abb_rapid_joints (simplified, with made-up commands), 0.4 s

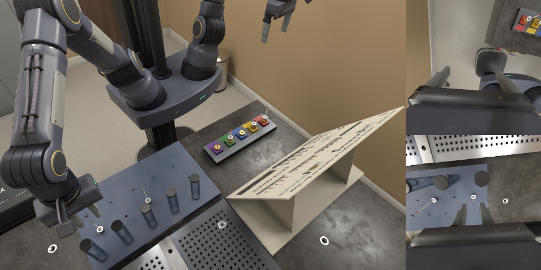R joints 24 25 -16 77 -10 67 -28, 425 -527 118, 0 0 -100, -12 -99 0, 30. L joints -13 -10 -11 109 -22 83 5, 311 300 239, 0 0 -100, 0 -100 0, 110. Torso joints 494. Base. Camera 762 -464 664, -48 43 -77, 67 74 0
T_ROB_R: MoveAbsJ [24.4,24.6,-15.7,77.0,-9.7,66.9,-28.2], v10, fine, tool0;
T_ROB_R: g_MoveTo 30.4;
T_ROB_L: MoveAbsJ [-13.1,-10.2,-11.3,108.8,-22.3,82.6,5.1], v10, fine, tool0;
T_ROB_L: g_MoveTo 110.0;
Set_torso [494.5];
Set_base [0.0,0.0,0.0];

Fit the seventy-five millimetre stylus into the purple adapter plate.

T_ROB_R: MoveAbsJ [26.3,28.5,-15.7,80.3,-9.0,59.6,-28.6], v150, fine, tool0;
